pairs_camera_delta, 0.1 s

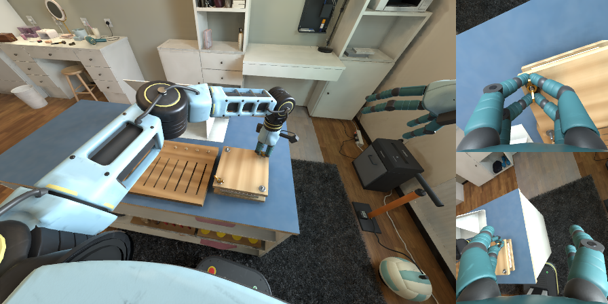R 416 -90 388, -11 9 99, 87 48 5, 112, tips 19 -66 131, 19 66 131, -19 66 131, -19 -66 131. L 144 1 601, -1 65 76, -50 66 -56, 0, tips 19 3 129, 19 -10 131, -19 -4 129, -19 10 131. Base. Head 17 50. Camera 1330, 0 -65 -76

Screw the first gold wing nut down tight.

R: position x=+0 y=+0 z=+0 thumb thumb_x=+0 thumb_y=+1 thumb_z=+1 index index_x=+0 index_y=+0 index_z=+0 middle middle_x=+0 middle_y=+0 middle_z=+0 ring ring_x=+0 ring_y=+0 ring_z=+0 | L: position x=+0 y=-4 z=-4 rotation rx=+0.2 ry=+0.1 rz=+0.3 grip=+1 thumb thumb_x=+0 thumb_y=-2 thumb_z=-1 index index_x=+0 index_y=+6 index_z=-3 middle middle_x=+0 middle_y=+4 middle_z=-2 ring ring_x=+0 ring_y=-6 ring_z=-3
